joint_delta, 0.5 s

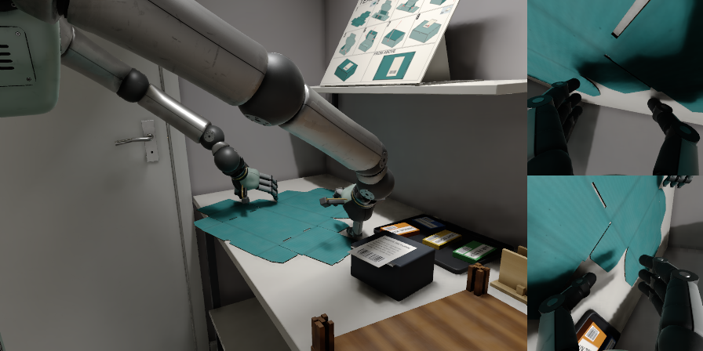R joints 61 6 -92 21 -25 32 48, 735 -16 822, 33 69 -64, 26 58 77, 62, tips 0 -37 144, 23 43 147, 0 43 147, -23 43 147. L joints 60 41 -101 78 -21 -54 62, 664 345 810, 63 36 -69, -66 71 -24, 99, tips 0 59 145, 23 -58 146, 0 -58 146, -23 -58 146. Torso joints 833. Base. Camera 113 -671 1186, 47 84 -26, 86 -50 -6

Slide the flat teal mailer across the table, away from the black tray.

R496509511518495488495519t500480500i500499501m500499501r500499501 L496505494508515504502502t500503500i500500500m500500500r500500500 T499 B500500500
